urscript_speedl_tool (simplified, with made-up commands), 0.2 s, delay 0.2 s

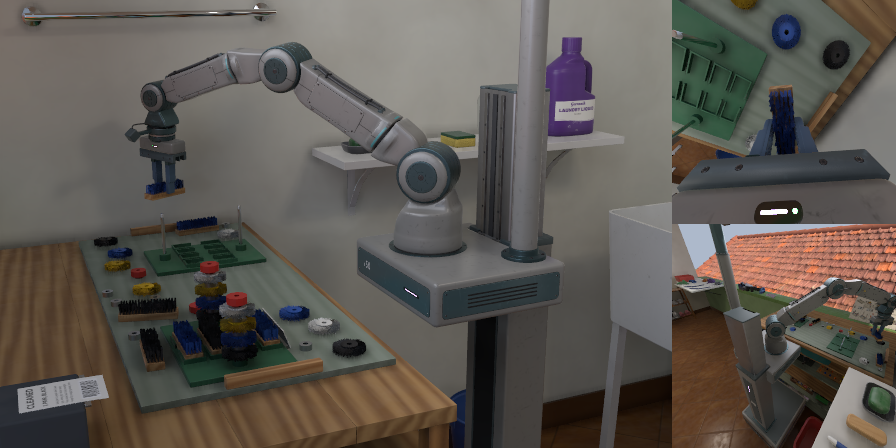R -426 428 1951, -3 100 7, -83 -7 55, 29. Base. Camera 1465, 0 26 97, 100 2 0

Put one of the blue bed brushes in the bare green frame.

speedl(in_tool([-0.011, -0.170, 0.103, -0.07, -0.07, 0.94]), a=5)
rq_move(255)
set_base([0.000, 0.000, 0.00])
